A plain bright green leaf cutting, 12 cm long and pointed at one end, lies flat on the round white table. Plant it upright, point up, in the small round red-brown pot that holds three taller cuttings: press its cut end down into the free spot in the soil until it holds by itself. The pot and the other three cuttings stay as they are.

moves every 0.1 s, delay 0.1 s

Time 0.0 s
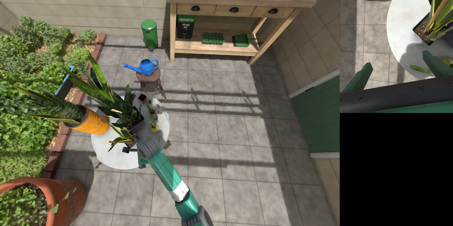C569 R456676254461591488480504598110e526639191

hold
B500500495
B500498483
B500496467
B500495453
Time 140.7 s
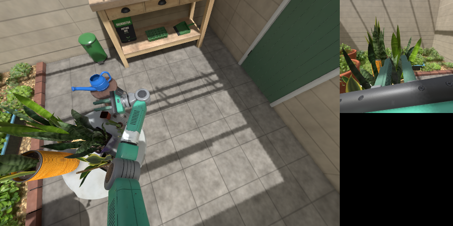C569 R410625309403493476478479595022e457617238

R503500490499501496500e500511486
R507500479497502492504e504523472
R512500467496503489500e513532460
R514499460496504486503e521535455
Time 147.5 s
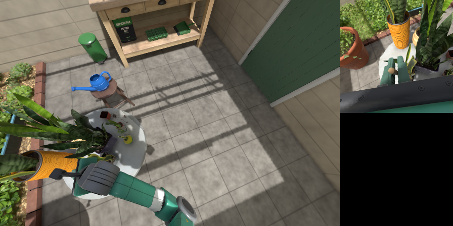C569 R404629237420560498495496600008e509643197

R490501492502500497500e489501502
R490501493502500497500e489501502
R492501494502500497500e489501500
R493501495501501498500
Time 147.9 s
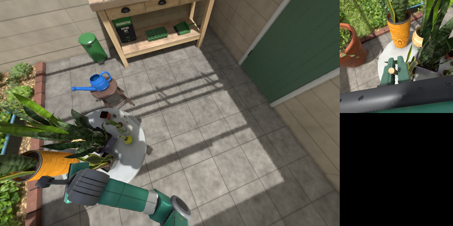C569 R400628234423564501495493600008e504643197

R495501496501501498500
R496501498
R498501499
hold
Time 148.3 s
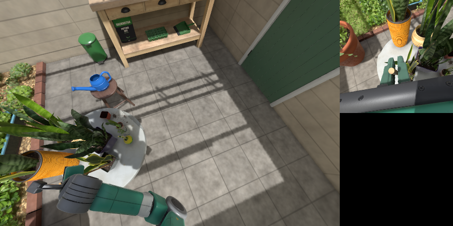C569 R397628232425566503496491599008e501643197

hold
hold
hold
hold
hold
R500500500
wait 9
R500500500
R500499500
hold
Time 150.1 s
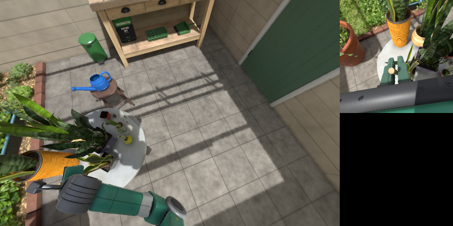C569 R397628232425566503496491600008e501643197

hold
R500499500
hold
hold
hold
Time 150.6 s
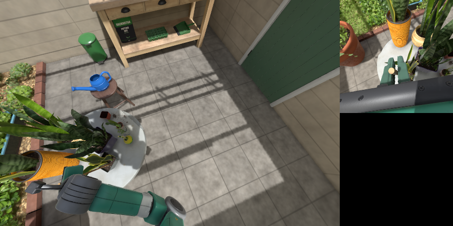C569 R397628232425566503496491600008e500643197

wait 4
R500499500
hold
hold
R500499500
hold
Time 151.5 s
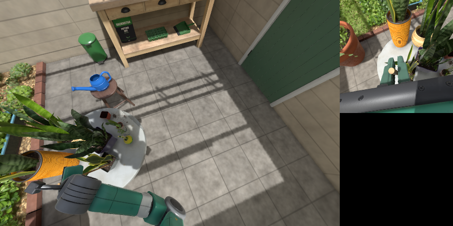C569 R397628232425566503496491600008e500643197

hold
hold
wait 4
R500501500500500500497
hold
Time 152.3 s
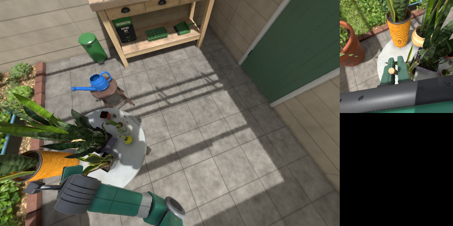C569 R397627232425566503496491600007e499643196

R500502500
hold
R500502500
hold
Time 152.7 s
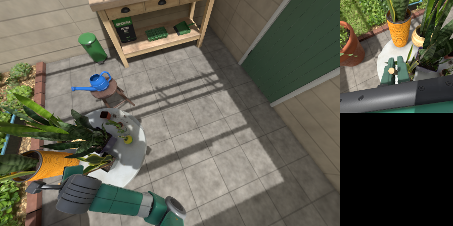C569 R397628232425566503496491600007e500643197

R500502500
hold
R499502500
R499503500
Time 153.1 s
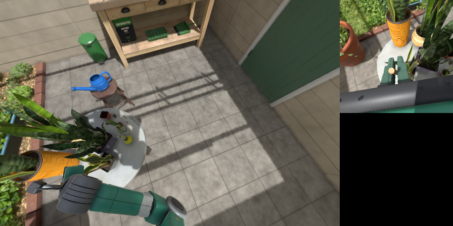C569 R397628232425566503496491599007e501643197

hold
R500504501
R499504501
R500500500
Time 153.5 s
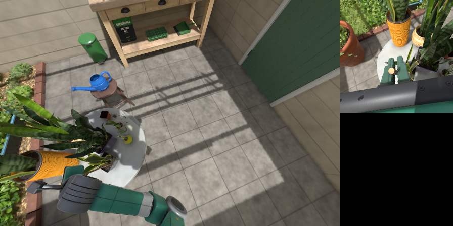C569 R397629232425566503496491599007e501643197

hold
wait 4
R499500500500500500503
hold
R500500500500500500505
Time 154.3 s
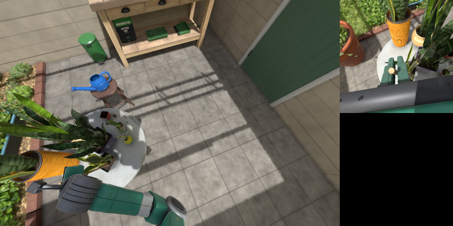C569 R397629232425566503496491599008e501643197

hold
R500500500500500500509
hold
R500500500500500500513
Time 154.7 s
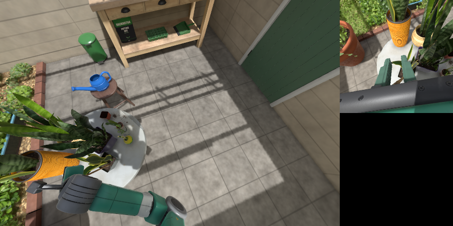C569 R397629232425566503496491599022e501643197

hold
hold
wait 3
R501500501499499501504
R502500502
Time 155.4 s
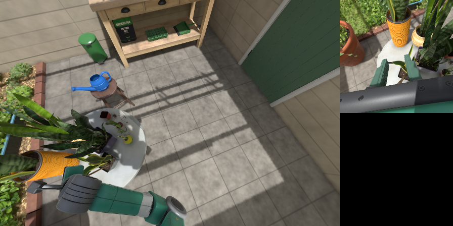C569 R397629232425566503496491599035e501643197

R503500503499499501500
R504500503499500502500
R506500504499500502500
R507500504499500502500
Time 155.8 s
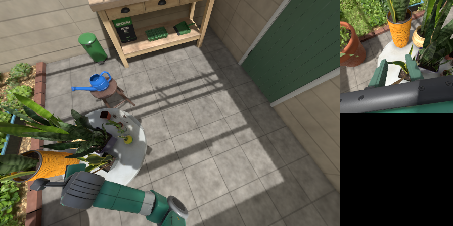C569 R398629233423564501495492600039e503643198

R506500505498500502500
R506500505498500502500
R506500504499499502500
R505501504499499502500
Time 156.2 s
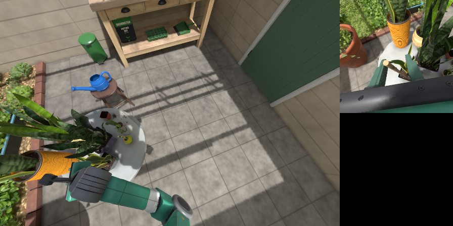C569 R401629235422562500495494600039e507643198

R505501504
R504500503499500501500
R504500503499500501500
R504500503499500502500
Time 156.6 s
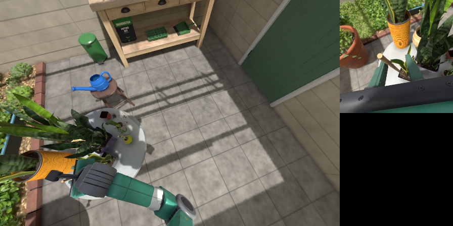C569 R403629236420561498494496600039e510642199

R504500503
R504501502499500501500
R503500502
R504501503499500501500
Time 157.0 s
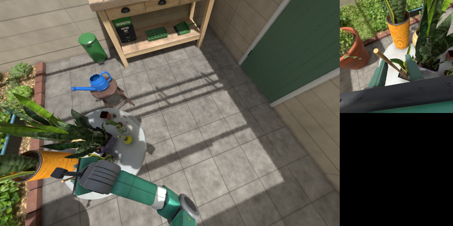C569 R405629237419559498494496600039e513642199

R504500503
R503501503499499501500
R501500501
hold
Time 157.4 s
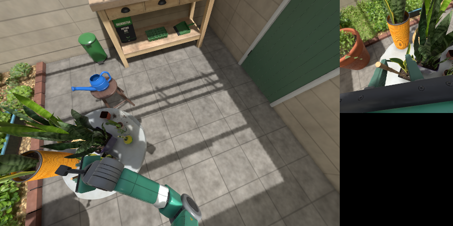C569 R406629239419558497494498600039e514641199

hold
R500500500
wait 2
R500500500500500500497
R500500500500500500496
R500500500500500500497
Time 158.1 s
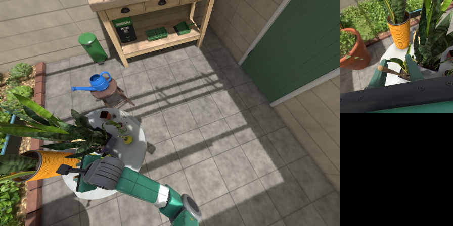C569 R406629239418558496494498600036e515641199

hold
R500500500500500500497
hold
R500500500500500500497
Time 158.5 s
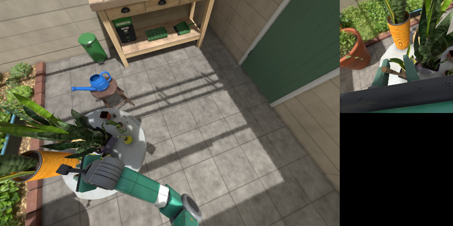C569 R406629239418558496494498600030e515641199

hold
R500500500500500500497
hold
R500500500500500500497
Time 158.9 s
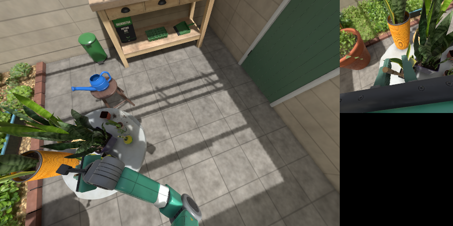C569 R406629239418558496494498600024e515641199

hold
R500500500500500500497
hold
R500500500500500500497
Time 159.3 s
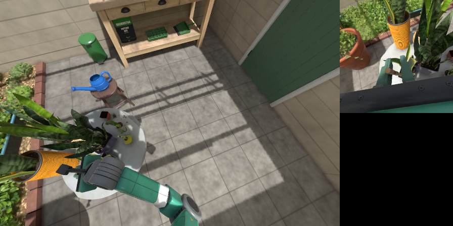C569 R406629239418558496494498600018e515641199

hold
R500500500500500500497
hold
R500500500500500500497
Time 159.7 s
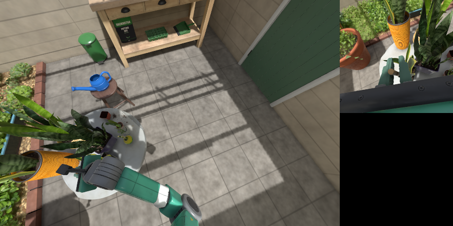C569 R406629239418558496494498600012e515641199

hold
R500500500500500500497
hold
hold
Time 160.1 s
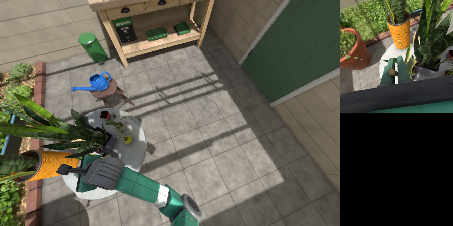C569 R406629239418558496494498600007e515641199

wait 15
R499499499500500500500
R498499499501501500500
R497498498
R496498497501500499500
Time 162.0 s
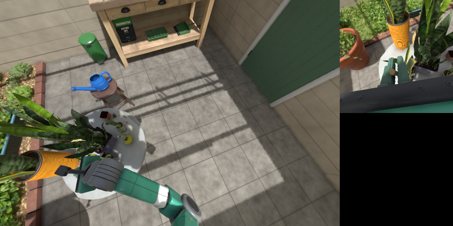C569 R406629238419558497494497600007e515641200

R494498496501500498500
R492498495501500498500
R491498494502500498500
R491498494502501498500
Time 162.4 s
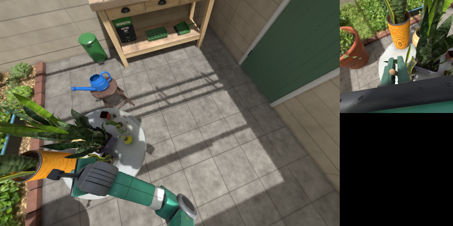C569 R403628237420560498494495600007e511642199

R491499494501501498500
R492499494501500498500
R493500495501500498500
R494500496501500498500
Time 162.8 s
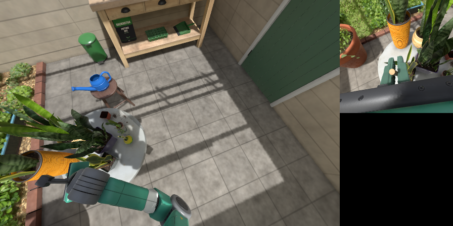C569 R400628234422563500495493600007e505643198

R496500498
R497500498
hold
R499500499500500500500
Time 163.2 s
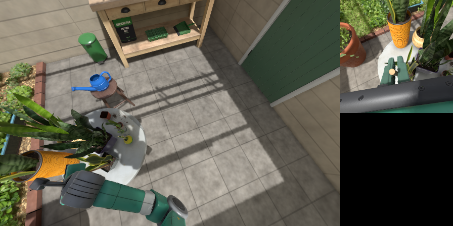C569 R398628233423564501495492600007e502643198

hold
hold
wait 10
R499500500500500500500
hold
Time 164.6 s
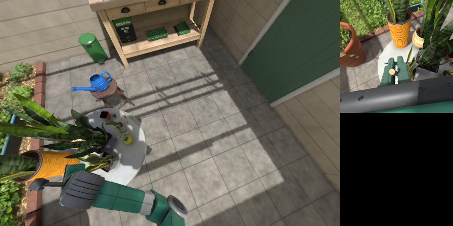C569 R398628233423564501495492600007e502643198

R500501500
R500502500
hold
R499503500
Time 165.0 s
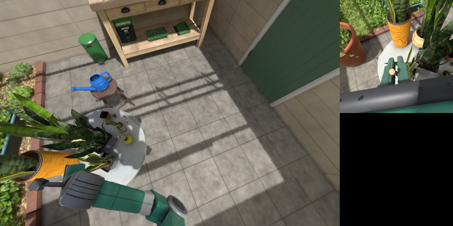C569 R398628233423564501495492600007e502643198

hold
R500500500
hold
hold
hold
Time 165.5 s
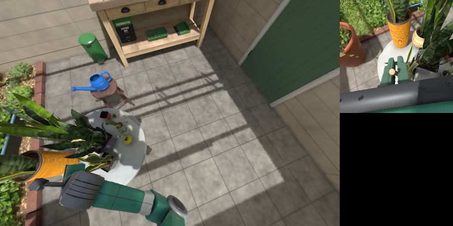C569 R398628233423564501495492600007e502643198

hold
hold
hold
hold
hold
hold
hold
hold
hold
hold
hold
hold
hold
hold
hold
R500500500
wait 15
R500501500
hold
R501500501
hold
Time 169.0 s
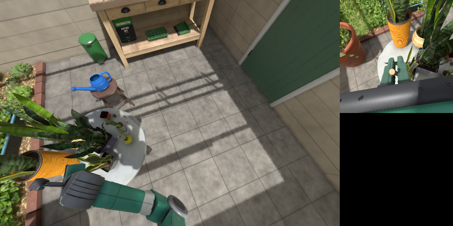C569 R398628233423564501495492600007e502643198

R500500500
hold
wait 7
R500500500500500500526
hold
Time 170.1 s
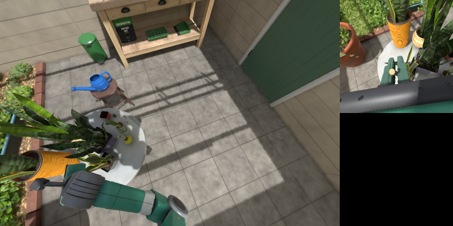C569 R398628233423564501495492600007e502643198

hold
hold
R500500500500500500522
hold
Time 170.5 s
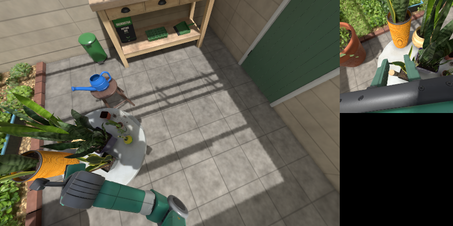C569 R398628233423564501495492600043e502643198

hold
hold
R500500500500500500511
hold
hold
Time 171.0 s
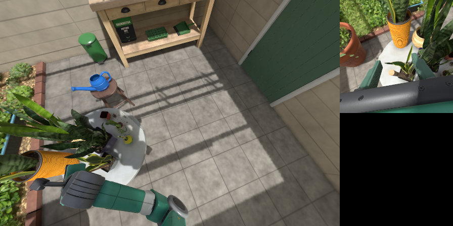C569 R398628233423564501495492600066e502643198

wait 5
R512500500
R525500500
R538501503
R541501506499502500500e553488506
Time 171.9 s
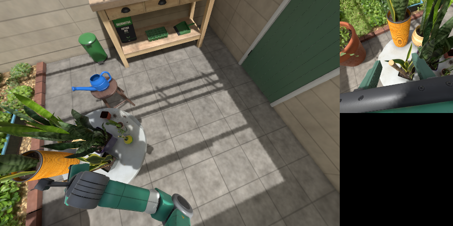C569 R401628233423564501495492600066e509642200

R538502518497505501500e543488499
R530503531495508502503e526492494
R518505542495511503500e507498494
R511509546496512502508
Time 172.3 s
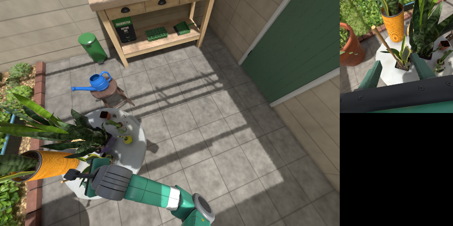C569 R418629240423563504502496600067e526638200

R503512547498513500500
R497514548499514499506
R494515548500514499500
R494515547500514499508e461509497
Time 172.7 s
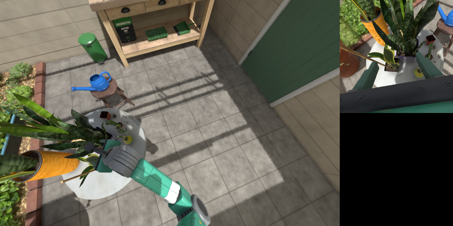C569 R421633258423563514518500598081e520640200

R494516546500515498500e454508494
R492518545500516497511
R490522539499517496500
R489525531498517495506
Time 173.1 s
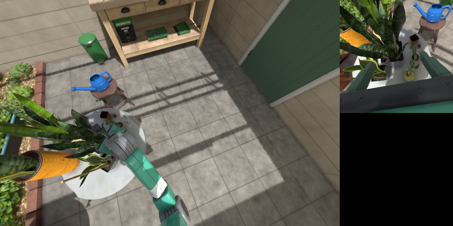C569 R419640280430564531540500592100e502643198

R490523523498515495500
R491518517499513496504
R494513512499510497500
R495509508499507498500
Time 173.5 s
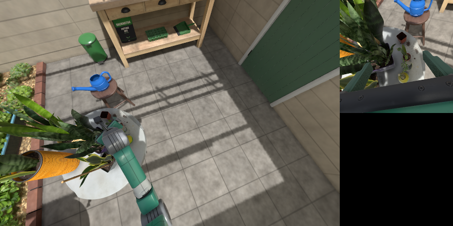C569 R415650291441569542559500581110e485643195

R497505504
hold
hold
hold
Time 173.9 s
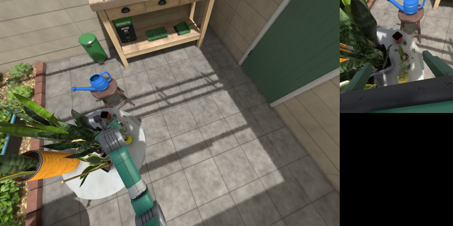C569 R413652293445571545563500577110e481642194

R496508502500504499500
R492517504498508498500
R487524506497512497500
R485527507497514497500
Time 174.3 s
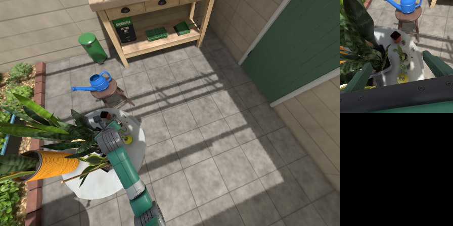C569 R412656294449572547568500574110e479642193

R486526506498513497500e467491488
R489522505498510498500e466490487
R492516503498507498500e472490490
R496512502499506498500e480492493
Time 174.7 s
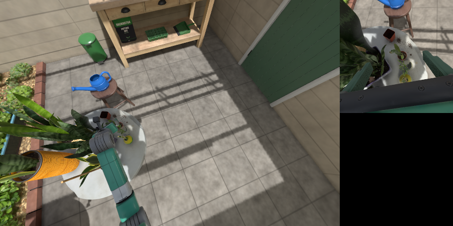C569 R406666296460575552579500561110e467638189

R498507501
hold
hold
hold
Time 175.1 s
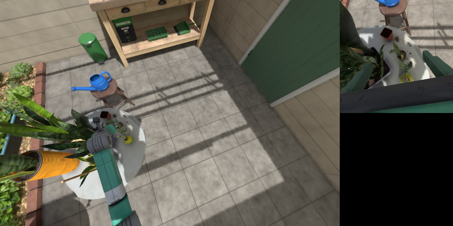C569 R405670297464576553582500557110e461636187

hold
R504493500501496501494e500500499
R507485499502491502485e501500497
R511479498503486503500e501501498
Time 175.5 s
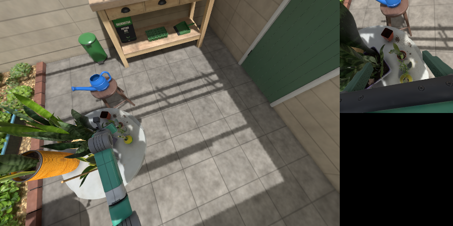C569 R406668297461576553580500560098e461636187

R513475498504483504491e507503502
R513474500504482505500e514506509
R511476502504482506491
R507479505504483509500
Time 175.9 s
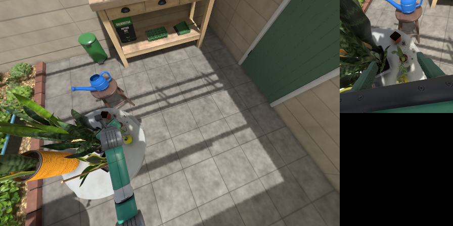C569 R411657296445570545564500577077e464638188

R503481507504484510491
R502482509504484511500
R502482509504484511491
R502482509504484511500
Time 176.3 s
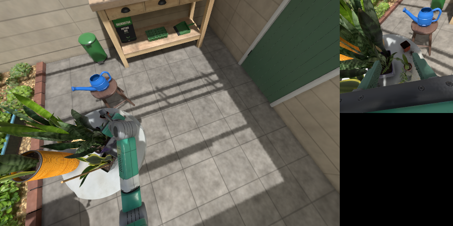C569 R413649299426558534544503590059e466638195

R502482509504484511491
R502482509504485512500
R503482508504485512493
R502482507504485511500e494489530
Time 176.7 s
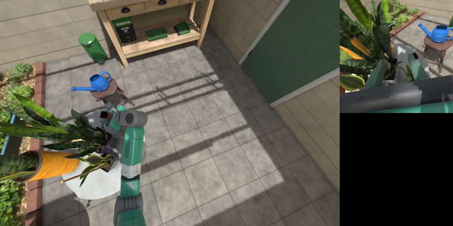C569 R413643302413545521524502597050e461634206

R500483508505485511494
R498484507505486513500
R496485507505488514495
R495486506505489514500
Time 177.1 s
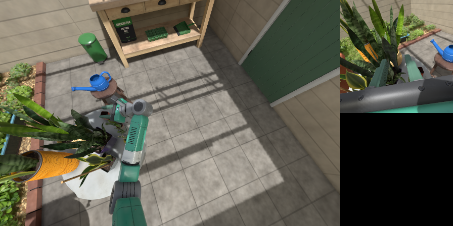C569 R413634306403526502501497600032e458629218

R495486507506489514495
R495486506506488515500
R495486506505489514497
R496488505504490512500
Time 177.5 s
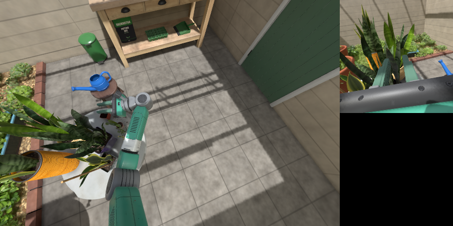C569 R411629308401506487486487598024e457623229

R497491504504492509500
R498493503503494507500
R499495502502496505500
hold
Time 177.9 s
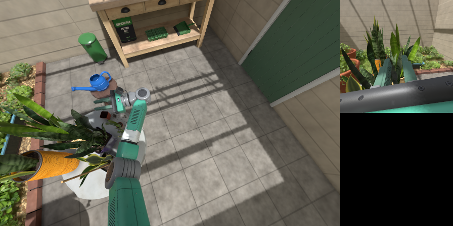C569 R410625310403494476478479595024e458617238

R500499500500500500497
R500500500500500500497
R500500500500500500500
hold
